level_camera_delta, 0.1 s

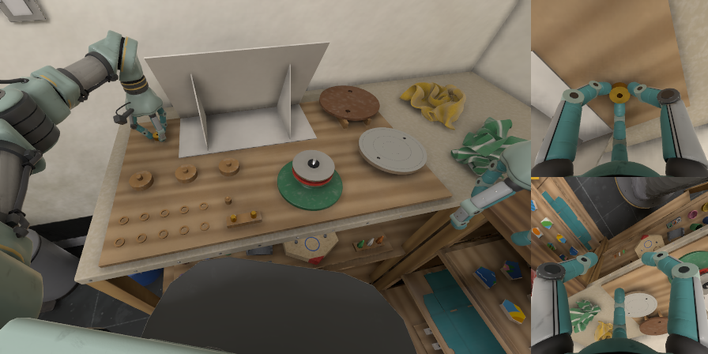R 334 308 178, 0 100 0, -66 0 76, 72, tips 0 -43 146, 38 22 146, -38 22 146. L -334 468 563, 0 100 0, -98 0 -21, 27, tips 0 22 147, 19 -11 147, -18 -10 147. Base. Head 8 50. Camera 1356, 0 77 64, 100 0 0

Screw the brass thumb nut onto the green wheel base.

R500500500500500500501t500500500i500500500m500500500 L500500500500500500484t500488495i485509492m515508492 B500500500
